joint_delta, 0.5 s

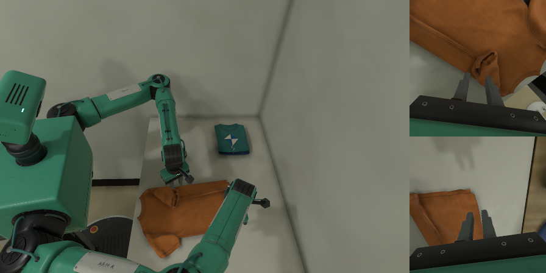R joints 108 30 -121 88 -72 69 -125, 652 -173 141, -1 1 -100, -8 -100 -1, 16. L joints 91 25 -97 116 88 -84 23, 458 36 124, 0 1 -100, -93 -37 -1, 30. Torso joints 611. Base. Camera 428 -515 1018, 18 66 -73, 97 -22 4

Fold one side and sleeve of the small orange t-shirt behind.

R501500500500501501500500 L484490470489472526335500 T499 B500500500
